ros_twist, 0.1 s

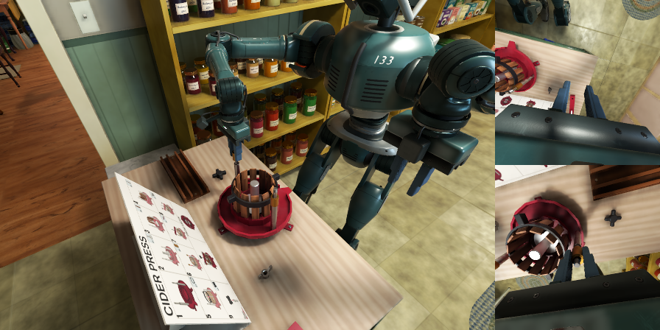R 456 -160 946, 0 1 -100, -18 -98 -1, 20. L 401 268 1095, -1 0 -100, 18 98 0, 28. Base. Camera 828 327 1438, -49 -57 -66, -74 67 -4

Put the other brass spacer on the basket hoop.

right_twist: {linear: {x: 0.000, y: 0.000, z: -0.023}, angular: {x: 0.00, y: 0.00, z: 0.00}}
right_gripper: {position: 0.001}
left_twist: {linear: {x: 0.000, y: 0.000, z: 0.000}, angular: {x: 0.00, y: 0.00, z: 0.00}}
left_gripper: {position: 0.028}
cmd_vel: {linear: {x: 0.000, y: 0.000}, angular: {z: 0.00}}
